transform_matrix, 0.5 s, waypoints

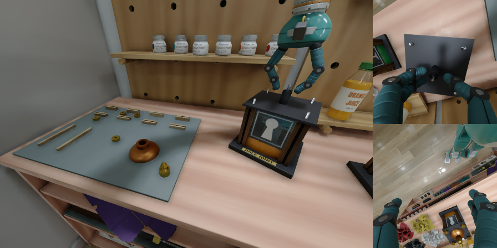R 270 -327 386, 0 0 -100, 0 100 0, 126, tips 0 -75 146, 12 74 147, -12 74 147. L 610 128 213, 2 -10 -100, -6 99 -10, 32, tips 0 25 145, 12 -24 146, -12 -24 147. Base. Head 45 32. Camera 172 63 316, 60 60 -53, 71 -71 0
right matrix: -1.000 -0.002 0.000 0.270 -0.002 1.000 0.002 -0.327 0.000 0.002 -1.000 0.386; gripper: 0.126; thumb: 0.000 -0.075 0.146; index: 0.012 0.074 0.147; middle: -0.012 0.074 0.147
left matrix: -0.998 -0.056 0.019 0.610 -0.058 0.994 -0.096 0.128 -0.013 -0.097 -0.995 0.213; gripper: 0.032; thumb: 0.000 0.025 0.145; index: 0.012 -0.024 0.146; middle: -0.012 -0.024 0.147
base: 0.000 0.000 0.000
head: 0.785 0.559

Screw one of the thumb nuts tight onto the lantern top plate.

right matrix: -1.000 -0.002 0.000 0.270 -0.002 1.000 0.001 -0.326 0.000 0.001 -1.000 0.386
left matrix: -0.990 -0.137 0.024 0.567 -0.138 0.987 -0.085 0.200 -0.012 -0.087 -0.996 0.237; gripper: 0.038; thumb: 0.000 0.028 0.145; index: 0.012 -0.027 0.147; middle: -0.012 -0.027 0.147
head: 0.783 0.559
